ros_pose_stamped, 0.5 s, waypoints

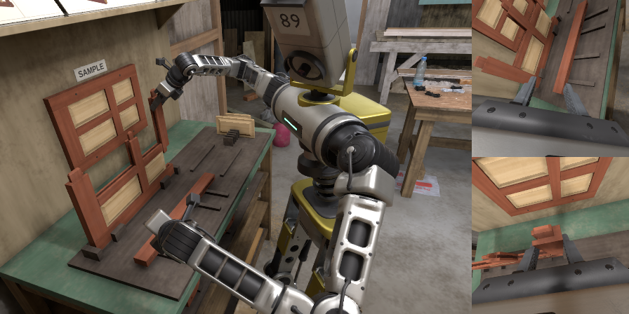R 435 -453 1159, 56 -39 -73, -57 -82 0, 45. L 475 54 1024, 22 -84 -50, -57 31 -76, 54. Base. Camera 423 644 1548, -21 -83 -51, -96 27 -5
right_pose: {position: {x: 0.4353, y: -0.4528, z: 1.1591}, orientation: {x: 0.887, y: -0.278, z: 0.352, w: 0.112}}
right_gripper: {position: 0.0448}
left_pose: {position: {x: 0.4754, y: 0.0540, z: 1.0241}, orientation: {x: 0.318, y: -0.807, z: 0.495, w: 0.058}}
left_gripper: {position: 0.0544}
base: {forward: 0.0000, left: 0.0000, turn_left: 0.000}

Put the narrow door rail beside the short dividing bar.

right_pose: {position: {x: 0.4356, y: -0.4519, z: 1.1128}, orientation: {x: 0.887, y: -0.278, z: 0.352, w: 0.111}}
right_gripper: {position: 0.0346}
left_pose: {position: {x: 0.4755, y: 0.0540, z: 1.0239}, orientation: {x: 0.318, y: -0.807, z: 0.495, w: 0.058}}
base: {forward: -0.0002, left: -0.0001, turn_left: 0.000}
